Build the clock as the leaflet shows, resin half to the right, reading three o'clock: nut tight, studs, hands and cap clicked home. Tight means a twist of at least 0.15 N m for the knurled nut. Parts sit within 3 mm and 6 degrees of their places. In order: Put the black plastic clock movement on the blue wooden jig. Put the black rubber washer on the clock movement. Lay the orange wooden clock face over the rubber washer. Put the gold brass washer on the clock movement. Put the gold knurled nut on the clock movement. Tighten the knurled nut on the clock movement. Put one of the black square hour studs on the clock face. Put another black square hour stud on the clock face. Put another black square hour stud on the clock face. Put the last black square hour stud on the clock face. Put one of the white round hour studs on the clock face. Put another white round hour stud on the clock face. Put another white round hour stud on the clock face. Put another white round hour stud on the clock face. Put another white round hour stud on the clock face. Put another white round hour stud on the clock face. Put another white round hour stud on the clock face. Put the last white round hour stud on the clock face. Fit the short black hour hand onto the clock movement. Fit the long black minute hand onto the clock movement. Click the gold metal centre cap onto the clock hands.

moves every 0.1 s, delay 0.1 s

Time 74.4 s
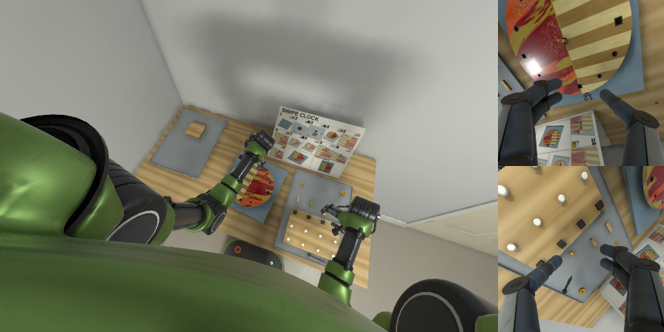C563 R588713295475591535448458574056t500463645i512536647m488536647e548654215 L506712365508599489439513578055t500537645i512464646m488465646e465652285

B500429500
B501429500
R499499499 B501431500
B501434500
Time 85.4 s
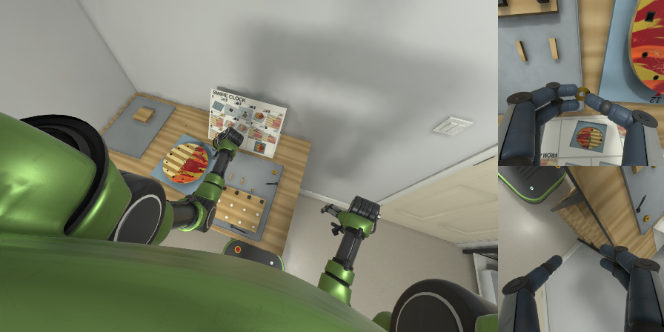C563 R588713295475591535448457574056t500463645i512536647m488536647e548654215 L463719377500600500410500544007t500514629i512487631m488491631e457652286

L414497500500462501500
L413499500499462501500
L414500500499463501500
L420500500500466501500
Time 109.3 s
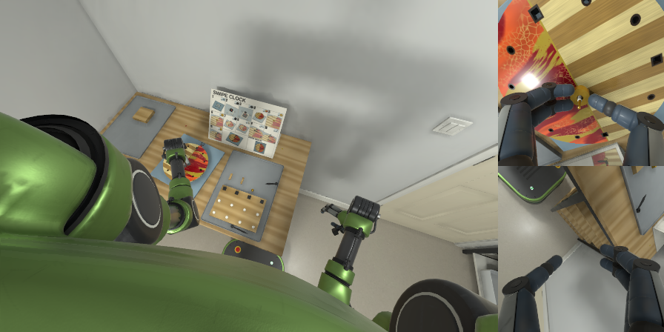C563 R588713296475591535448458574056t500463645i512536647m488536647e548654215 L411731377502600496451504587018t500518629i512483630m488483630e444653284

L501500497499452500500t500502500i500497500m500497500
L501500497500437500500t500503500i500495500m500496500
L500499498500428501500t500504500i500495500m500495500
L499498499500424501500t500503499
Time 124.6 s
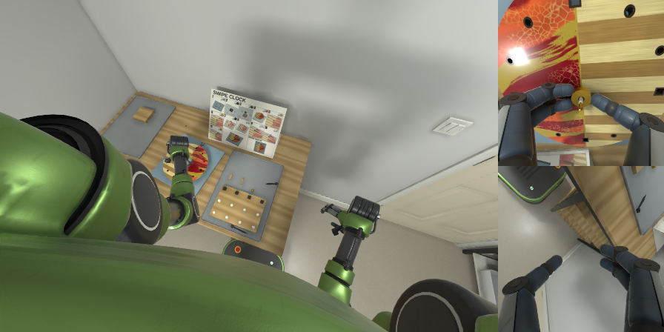C563 R588713296475591535448458574056t500463645i512536647m488536647e548654215 L411732376506600496416507554024t500523630i512481631m488481631e445652287

L499498500500422502500t500504500
L499498500500421502500t500501500i500498500
L499498499499420501500
L499498499499420501500
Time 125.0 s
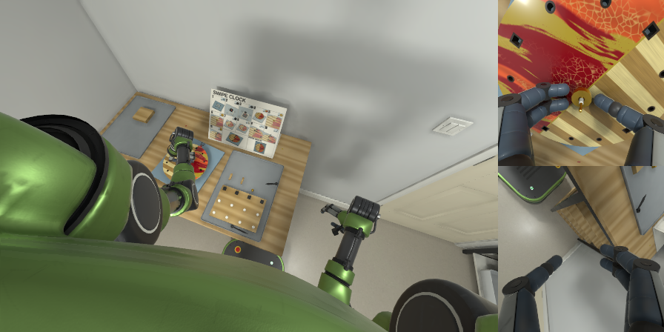C563 R588713295475591535448458574056t500463645i512536647m488536647e548654215 L411732376506600502403506476032t500526630i512477631m488476631e443649298

L499498499499421500500
L500498498499421500500
L500498498499421499500
L501498497499421499500
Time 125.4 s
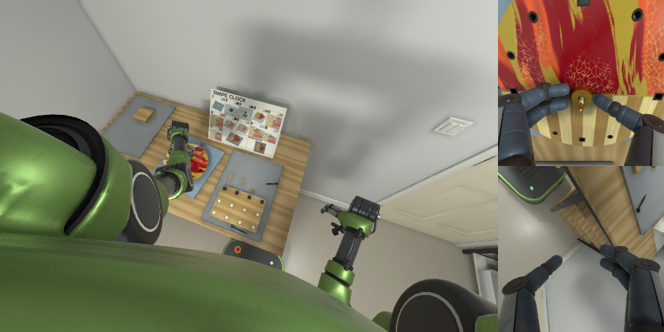C563 R588713295475591534448458574056t500463645i512536647m488536647e548654215 L411732376502600506453507412032t500525630i512477631m488476631e439642310

L500498498499421499500
L501498498499421499500
L501498498499421499500
L501498498499421498500
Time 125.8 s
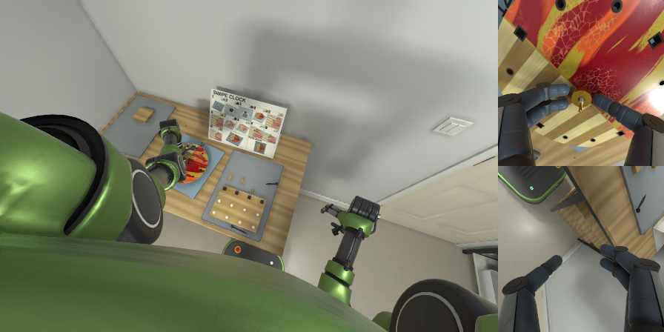C563 R588713295475591535448458574056t500463645i512536647m488536647e548654215 L411732376497600506534507406032t500525630i512477631m488476631e433637316

L501499498500421498500
L501498498500420498500
L501499498501420499500
L501498499501420499500
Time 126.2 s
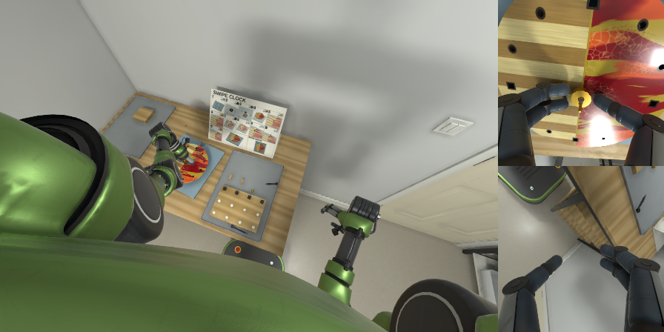C563 R588713295475591534448458574056t500463645i512536647m488536647e549654215 L411732376494600502593506463032t500525630i512477631m488476631e430640311

L501499499501421499500
L501498499501421499500
L501499499501421499500
L501498499501421500500
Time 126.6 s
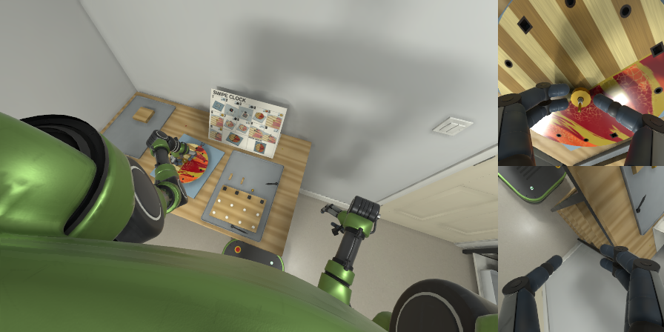C563 R588713295475591534448458574056t500463645i512536647m488536647e549654215 L410732376495600496589506545032t500525630i512477631m488476631e434647299

L501499499502421500500
L500498499502423501500
L500498500502428501500
L500498501502437501500
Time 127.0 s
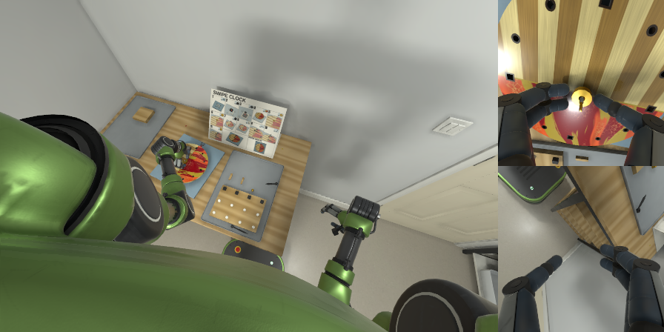C563 R588713296475591534448458574056t500463645i512536647m488536647e548654215 L411732376499600493527507596032t500525630i512477631m488476631e440651288

L500498502503456501500
hold
hold
hold
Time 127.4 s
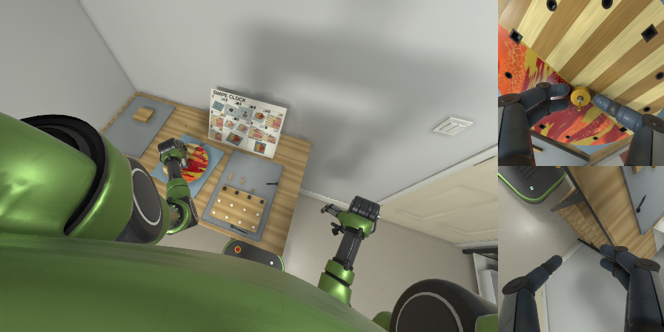C563 R588713296475591534448458574056t500463645i512536647m488536647e548654215 L410732376502600495481505598032t500525630i512477631m488476631e443653284

L500499499500499501500
hold
hold
hold
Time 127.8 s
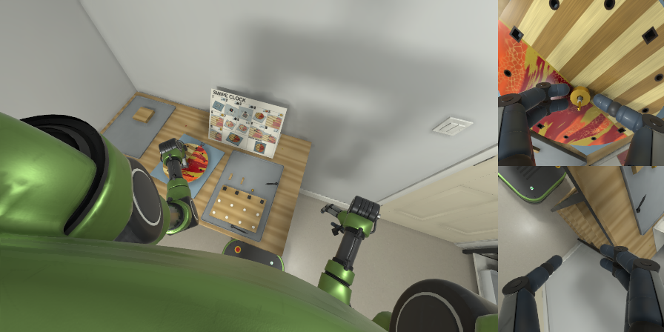C563 R588713296475591535448458574056t500463645i512536647m488536647e548654215 L410732376501600495479505598032t500525630i512477631m488476631e444653284

L501500499500506500500t500495500i500505500m500505500
L501500499500515500500
L501500498500532500500t500495500i500505500m500505500
L501499499500547500500t500495500i500505500m500505500
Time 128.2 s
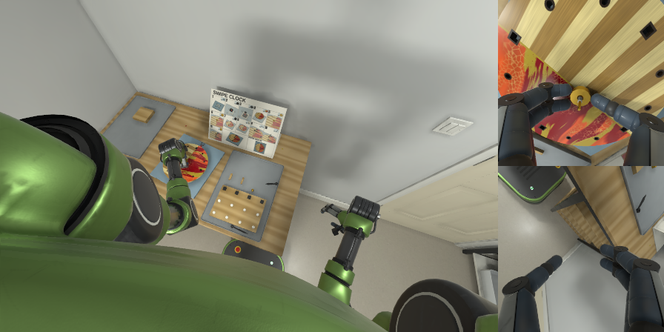C563 R588713295475591534448458574056t500463645i512536647m488536647e548654215 L411732376500600495487505599024t500521630i512480631m488480631e443653284

L501499499500560500500t500497500i500505500m500505500
L500499500500569499500t500500499i500505500m500505500
L500499500501575499500t500500499i500500499m500505500
L500499500501578499500t500497498i500501499m500501499
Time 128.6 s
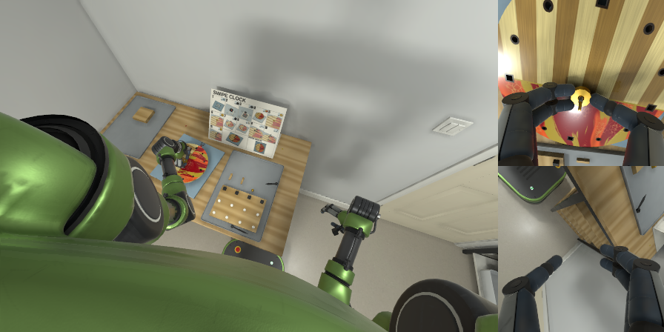C563 R588713295475591535448458574056t500463645i512536647m488536647e549654215 L411732376497600494547507588019t500520630i512484631m488485631e441651288

L501499500501579499500t500494498i500502499m500501499
L501498500501579499500t500492497i500505498m500502498
L501498500500580499500m500503498
L500498500499580499500m500504498
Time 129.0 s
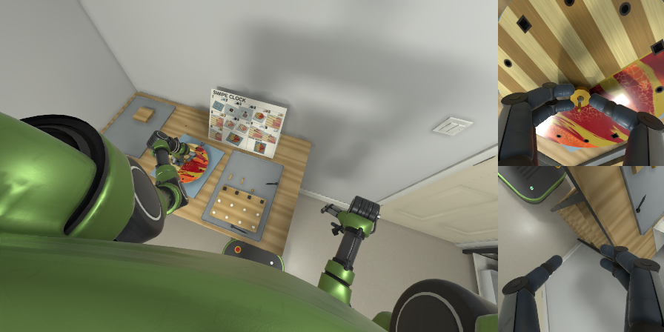C563 R588713295475591535448458574056t500463645i512536647m488536647e549654215 L411732376493600499597507524018t500519629i512483631m488484631e434647298

L500498499499580499500
L500498499499579499500
L501498499499579499500
L501498499499579500500
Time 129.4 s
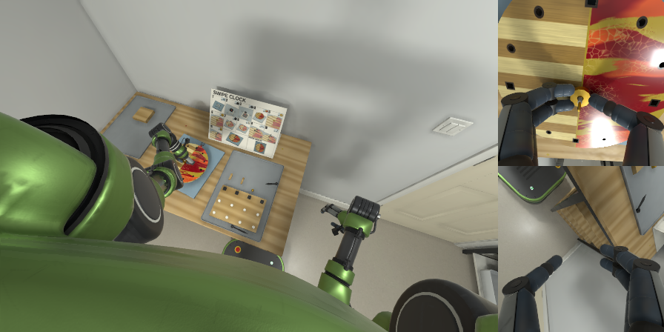C563 R589713295475591535448458574056t500463645i512536647m488536647e549654215 L411732376495600504583506444017t500518629i512483631m488484631e430640310

L501498499499579501500
L501498499499580501500
L500498499499580502500
L500498499499580502500
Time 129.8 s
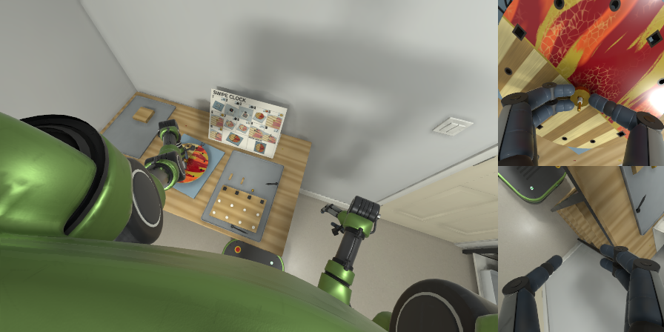C563 R589713295475591534448458574056t500463645i512536647m488536647e549654215 L411732376500600507514507401017t500518629i512483631m488484631e433637316

L500498499499580502500
L500498499500580502500
L500498499500580502500
L500498498500580502500
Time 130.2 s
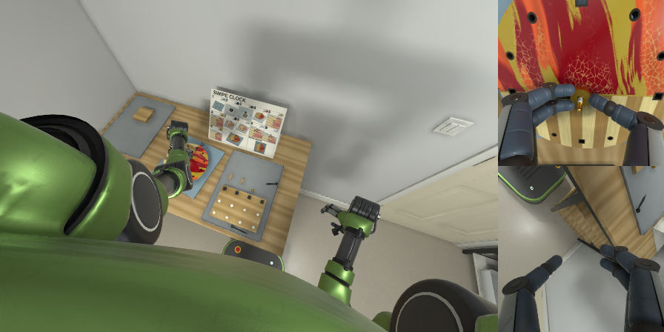C563 R589713295475591534448458574056t500463645i512536647m488536647e549654215 L411732376506600504436507424017t500518629i512484631m488484631e439641311

L501499498501580503500
L501499498501581502500
L501499498502581502500
L500499498502580502500
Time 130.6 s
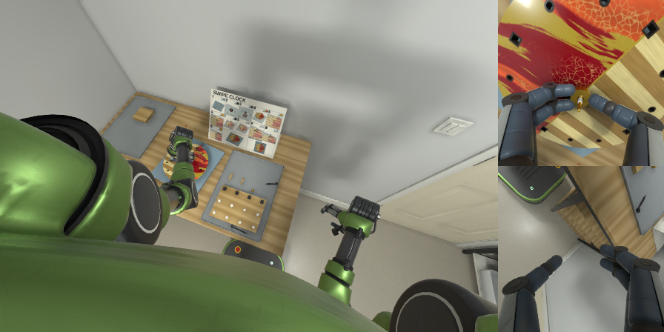C563 R588713295475591534448458574056t500463645i512536647m488536647e549654215 L411732376508600499400508497017t500518629i512484631m488485631e443648299

L500499498502577502500
L500499498503572502500
L500499499503564502500
L500498499503545502500
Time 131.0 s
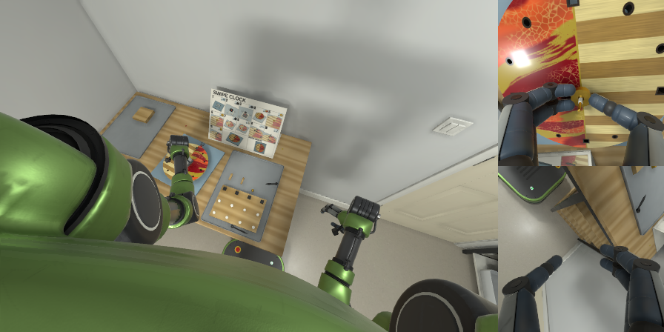C563 R588713295475591534448458574056t500463645i512536647m488536647e549654215 L411732376505600494429508570017t500519629i512484631m488485631e445652288

hold
hold
L500499500502504500500
hold
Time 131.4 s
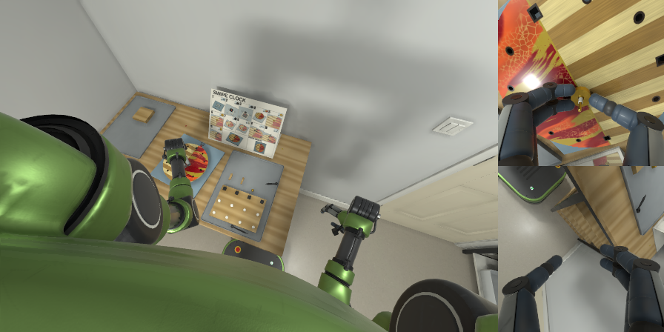C563 R588713295475591534448458574056t500463645i512536647m488536647e549654215 L411732376502600495452506588017t500519629i512484631m488485631e445653285

Lt500496499i500504498m500503498
hold
L500499499500499500500t500497499i500503498m500502498
L500499499500494500500t500499500i500501500m500501500
L500499499500486500500t500501500i500499500m500499500
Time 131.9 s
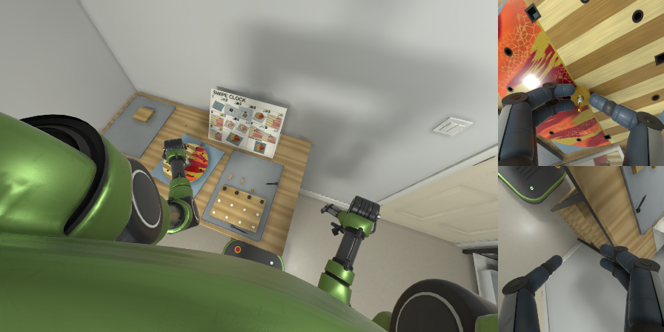C563 R588713296475591535448458574056t500463645i512536647m488536647e548654215 L411732376503600495453505588018t500519630i512484631m488485631e444653285

L500499499500470500500t500502500i500498500m500498500
L500499499500455500500t500504500i500496500m500496500
L500499499500441500500t500505500i500494500m500494500
L499499499500431501500t500506500i500494500m500494500
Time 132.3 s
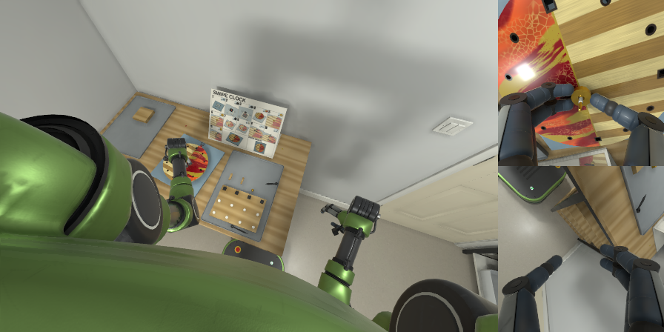C563 R588713296475591535448458574056t500463645i512536647m488536647e548654215 L411732376504600496433506574022t500521630i512482631m488483631e445652286

L499499499500425501500t500505500
L498499500500422502500t500504500i500498500
L498499500500422501500t500503500
L499499500500422501500
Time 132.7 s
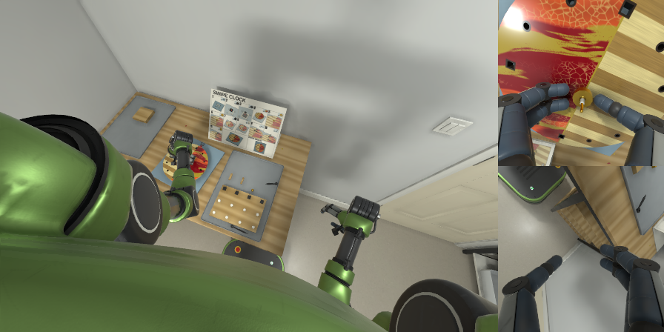C563 R588713296475591535448458574056t500463645i512536647m488536647e548654215 L411732376507600500401507509032t500526629i512476631m488477631e444650295

L499499499499422501500
L500499498499422501500
L500499498499422500500t500500501
L500499497499422500500
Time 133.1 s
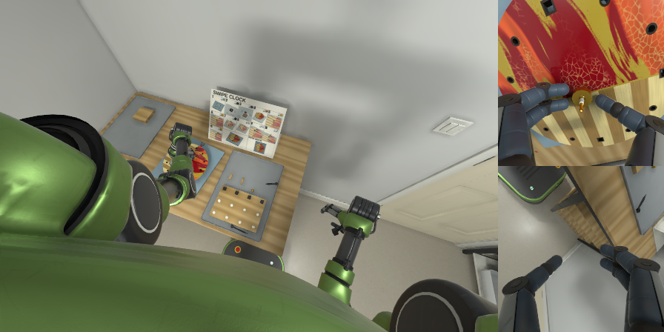C563 R588713295475591535448458574056t500463645i512536647m488536647e548654215 L411732376504600505426506433034t500528629i512476631m488477631e441644308

L500498498499422499500
L500499498499422499500t500500501
L500499498499422499500t500500501
L500499498499422499500
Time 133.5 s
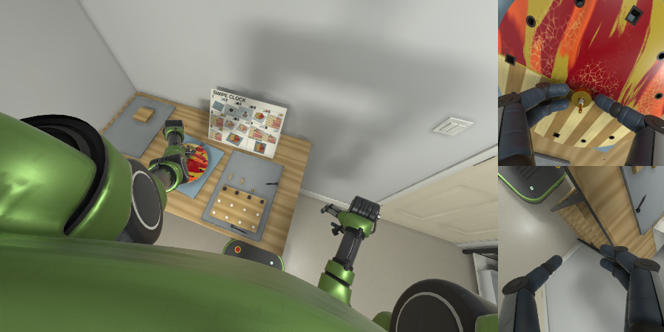C563 R588713295475591535448458574056t500463645i512536647m488536647e548654215 L411732376500600506500506400033t500527629i512476631m488477631e435637316

L500499498499422499500t500500501
L500499499500422499500
L501499498500422499500
L501499499501422499500
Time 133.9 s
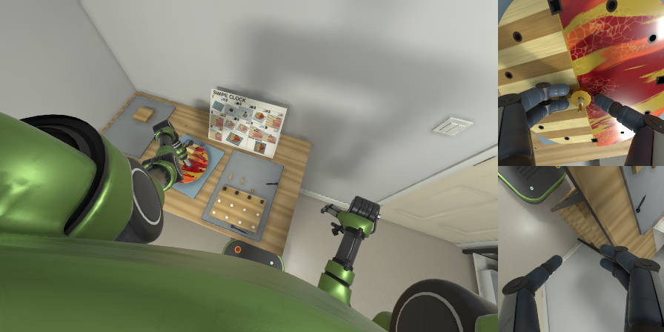C563 R588713295475591534448458574056t500463645i512536647m488536647e549654215 L411732376495600503574506433032t500526630i512476631m488477631e430637314

L501499499501422499500
L501499499501422500500
L501499499501438500500
L501499499501460500500
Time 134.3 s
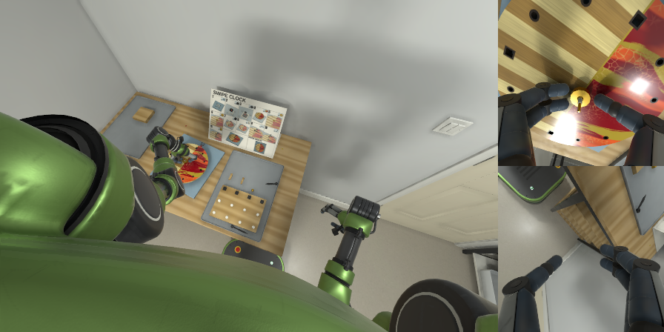C563 R588713295475591535448458574056t500463645i512536647m488536647e549654215 L411732376494600499599506508032t500526630i512476631m488477631e432644303

hold
hold
L500499499501498500500t500498500
L500499499
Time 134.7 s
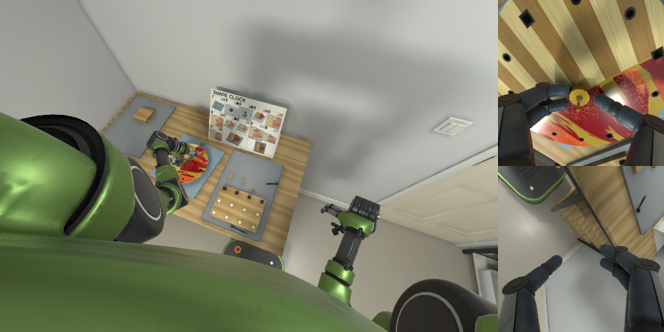C563 R588713296475591534448458574056t500463645i512536647m488536647e548654215 L411732376495600497591505542033t500526630i512476631m488477631e434647298

Lt500498499
hold
hold
L501484500500500501500
L506470502499500503500t500501500
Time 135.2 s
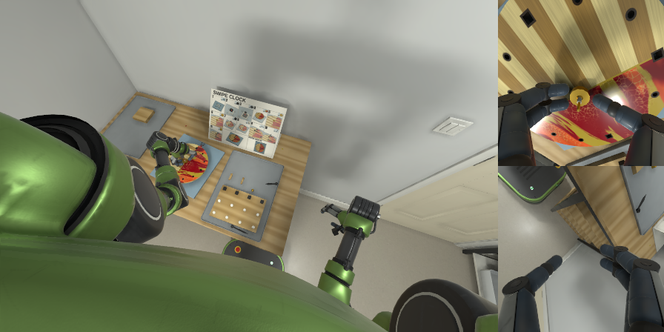C563 R588713295475591535448458574056t500463645i512536647m488536647e549654215 L411732376496600498591505542030t500524629i512476631m488477631e435647297

L525466511496500510500
L546473520492500518500
L563487527488500525500
L567500530488500527500
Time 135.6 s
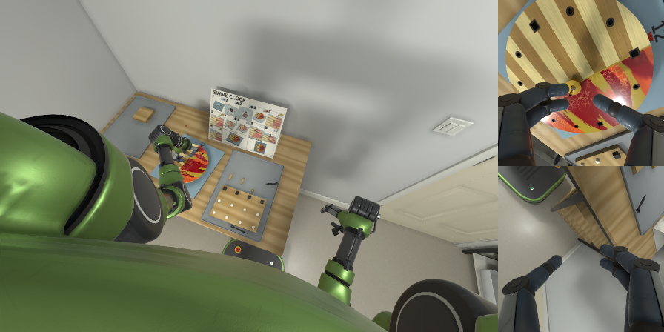C563 R589713296475591535448458574056t500463645i512536647m488536647e549654215 L416724379488599494590514542031t500525629i512476631m488477631e439649296

L556514525490500524500
L540525517493501518500
L522528509
L510525503
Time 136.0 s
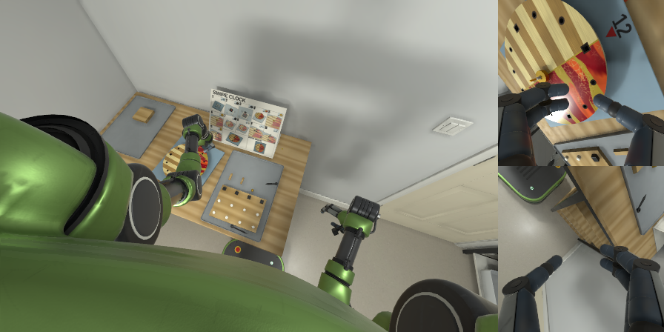C563 R588713295475591534448458574056t500463645i512536647m488536647e548654215 L433726387462591482583542538031t500525629i512476631m488477631e447645307

L501516499500500502500
L496508496
L494502496
L494500496
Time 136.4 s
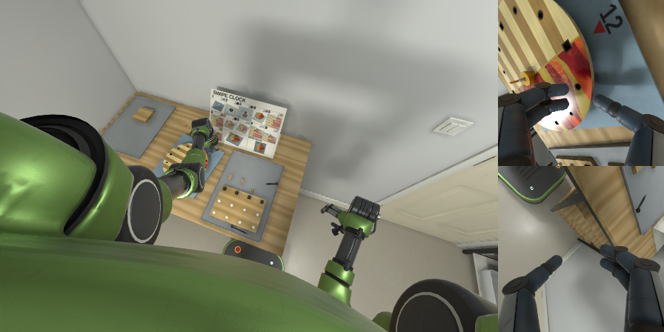C563 R588713295475591535448458574056t500463645i512536647m488536647e548654215 L435733387458589481581546537031t500525629i512476631m488477631e449642312

L496499498500499500500
L497499499
L497500500500498500500t500499500
L497500501500498500500
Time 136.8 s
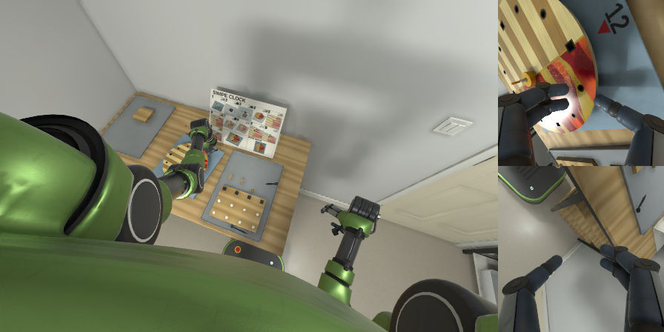C563 R588713295475591534448458574056t500463645i512536647m488536647e548654215 L433733387458589481580546538032t500526629i512476631m488477631e448642311

L498499501500497500500
L498499501
L499499500500498500500t500498501
Lt500498500
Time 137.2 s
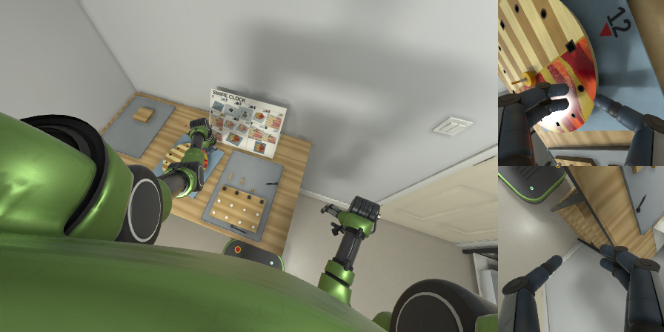C563 R588713295475591535448458574056t500463645i512536647m488536647e548654215 L433733388459589480579546540032t500526629i512476631m488477631e448642312

L503499501t500497500
L507496503
L508488503
L506478502
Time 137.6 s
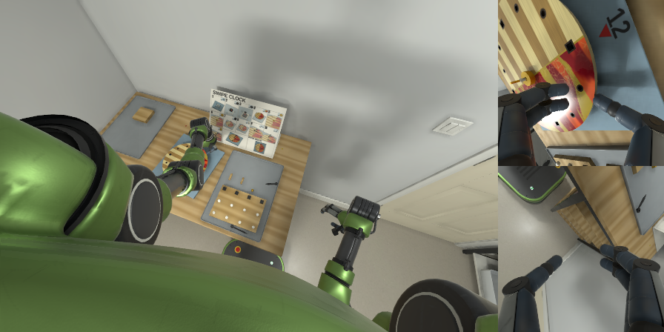C563 R588713295475591535448458574056t500463645i512536647m488536647e548654215 L434733388459589479579546540031t500524630i512476631m488477631e448641313

L501469499t500501500
L497465497
L496471496
hold
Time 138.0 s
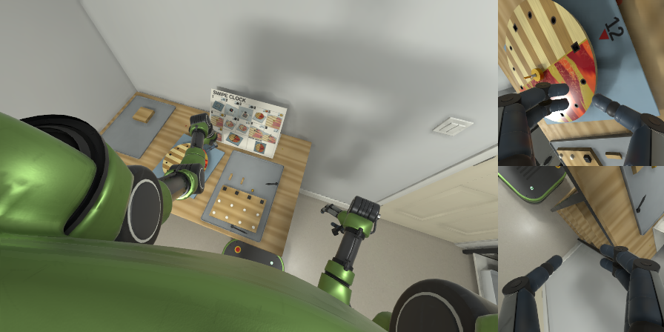C563 R588713295475591534448458574056t500463645i512536647m488536647e548654215 L435725389459589480579546540030t500524630i512476631m488477631e449643310

hold
L499497499
hold
hold
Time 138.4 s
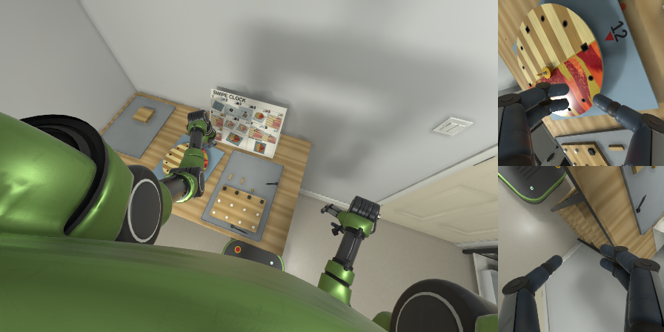C563 R588713295475591535448458574056t500463645i512536647m488536647e548654215 L434721388459589479579546540031t500524630i512476631m488477631e448644308

hold
L487499493503500494500
L473499485506501488500
L454499476510502480500
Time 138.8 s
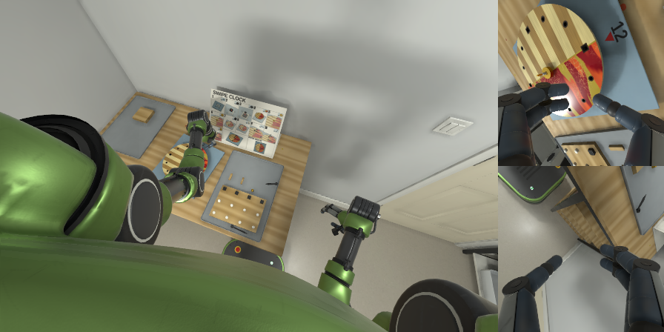C563 R588713295475591534448458574056t500463645i512536647m488536647e548654215 L433721388460589480580545540031t500524630i512476631m488477631e448644308

L443500470513502475500
L442504469513502474500
L449509473512502477500
L465518481508502484500
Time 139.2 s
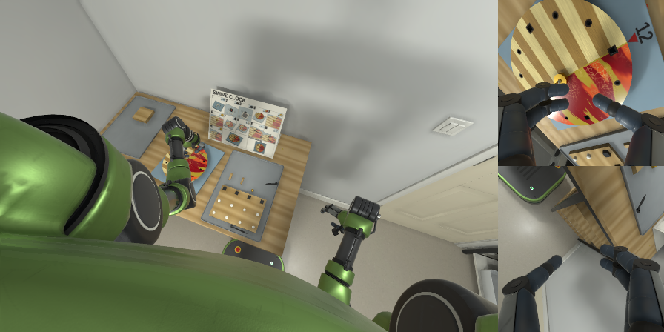C563 R588713295475591535448457574056t500463645i512536647m488536647e548654215 L419722381481598491588521543031t500524630i512476631m488477631e440648297

L480525489
L491526495
L497522497501500499500
L499514498
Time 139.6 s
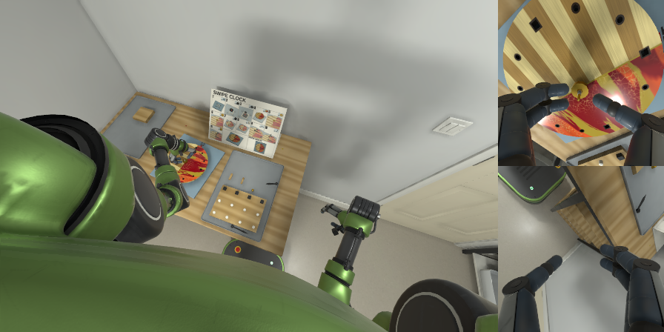C563 R589713296475591534448458574056t500463645i512536647m488536647e549654215 L411728377495600498591505542031t500524630i512476631m488477631e435648297

hold
hold
hold
hold
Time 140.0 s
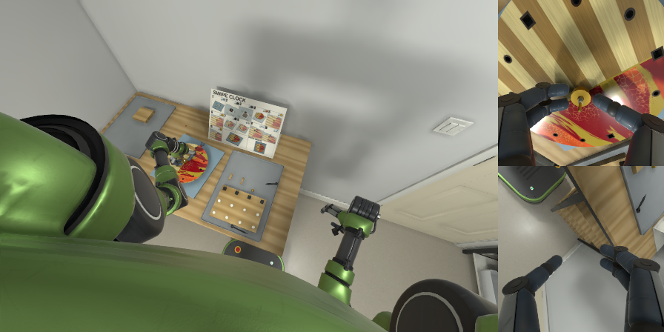C563 R588713295475591534448458574056t500463645i512536647m488536647e548654215 L410732376496600498591505542031t500524630i512476631m488477631e434647297

hold
hold
L500499499500504500500t500495500i500505500m500505500
L500499499500511500500
L500499498500529500500t500495500i500506500m500505500
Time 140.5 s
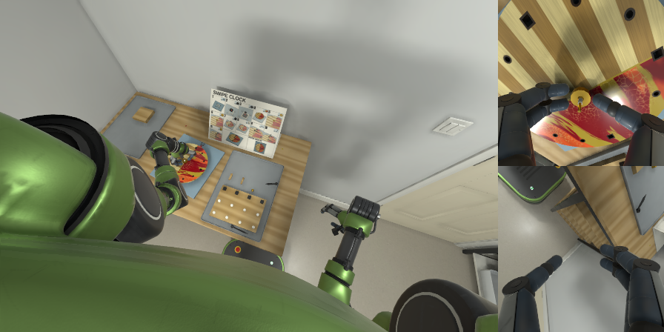C563 R588713295475591534448458574056t500463645i512536647m488536647e549654215 L410732376495600498591505542029t500524630i512477631m488477631e434647297

L500500498500548500500t500495500i500506500m500505500
L500500498500563500500t500500499i500506500m500505500
L500500498500570500500t500500499i500506499m500505499
L500500497499573500500i500503499m500500499
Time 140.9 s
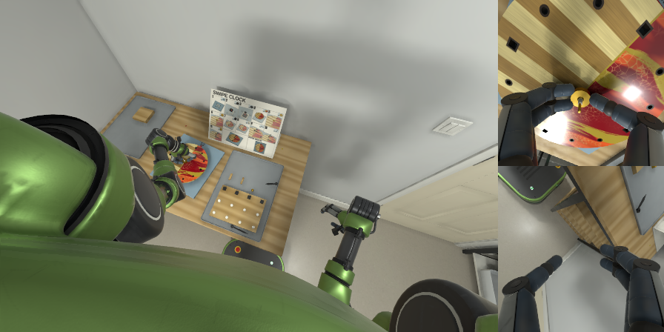C563 R588713295475591535448458574056t500463645i512536647m488536647e548654215 L410732377494600501600506503019t500520630i512484631m488483631e431644304

L500499497499573500500t500492497i500503498m500504498
L501499497499574500500t500486493i500506496m500507496
L500499497499574500500t500482490i500510494m500511494
L499499498499574500500t500484491
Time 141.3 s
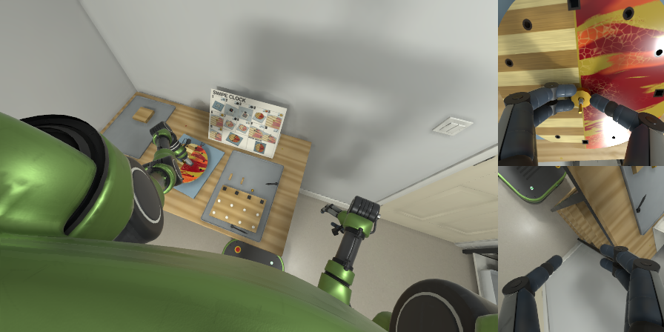C563 R588713295475591534448458574056t500463645i512536647m488536647e548654215 L410732376496600505573506432018t500520629i512485631m488484630e430638314

L499499498499574500500
L499499498499574501500
L499499498499574501500
L498499499499574501500
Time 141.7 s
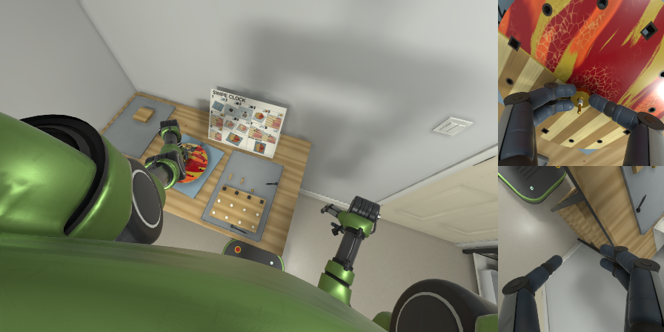C563 R588713295475591535448458574056t500463645i512536647m488536647e548654215 L410732376501600507504507400017t500519628i512485630m488484630e433637317

L498499499499574501500
L498499500500574501500
L498499500500574501500
L498499500501574502500
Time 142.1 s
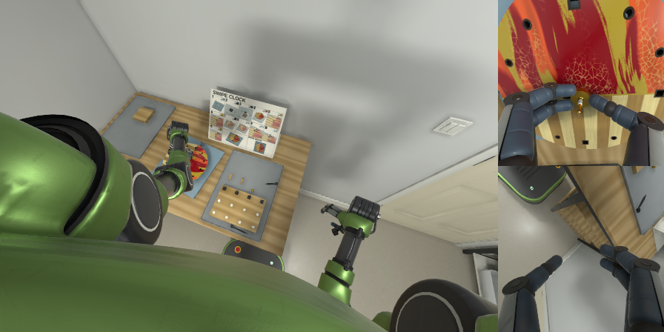C563 R588713295475591535448458574056t500463645i512536647m488536647e548654215 L410733376505600504432507427017t500518628i512485631m488484630e439643309

L499499500501573502500
L499499500501565502500
L499499501501556502500
L499499500501548502500
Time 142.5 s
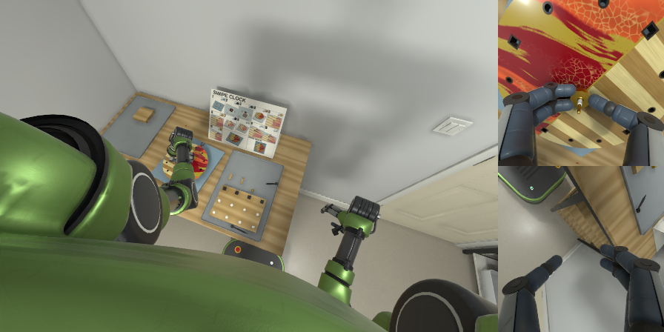C563 R588713296475591535448458574056t500463645i512536647m488536647e548654215 L410733376507600500400507494017t500518628i512485631m488483630e443649298

L499499500501543501500t500486493i500512494m500512494
L500499500501540501500
L500499500501539501500
L500499500501539501500
